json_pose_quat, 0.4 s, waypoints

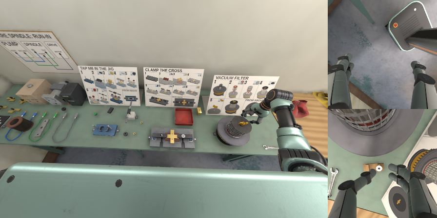R 476 -548 955, 0 1 -100, 89 46 0, 27, tips 0 -23 146, 12 21 146, -12 21 146. L 108 330 832, 0 0 -100, -64 -77 0, 126, tips 0 75 145, 12 -74 147, -12 -74 147. Base. Camera 120 1 1609, 54 2 -84, 3 -100 0
{"right": {"position": [0.476, -0.548, 0.955], "rotation": [0.005, -0.520, -0.854, -0.003], "gripper": 0.027, "thumb": [0.000, -0.023, 0.146], "index": [0.012, 0.021, 0.146], "middle": [-0.012, 0.021, 0.146]}, "left": {"position": [0.108, 0.330, 0.832], "rotation": [0.000, 0.940, -0.342, 0.000], "gripper": 0.126, "thumb": [0.000, 0.075, 0.145], "index": [0.012, -0.074, 0.147], "middle": [-0.012, -0.074, 0.147]}, "base": [0.000, 0.000, 0.000]}

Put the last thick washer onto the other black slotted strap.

{"right": {"position": [0.473, -0.574, 0.891], "rotation": [0.000, -0.523, -0.852, -0.001], "thumb": [0.000, -0.022, 0.145], "middle": [-0.012, 0.022, 0.146]}, "left": {"position": [0.109, 0.330, 0.832]}}
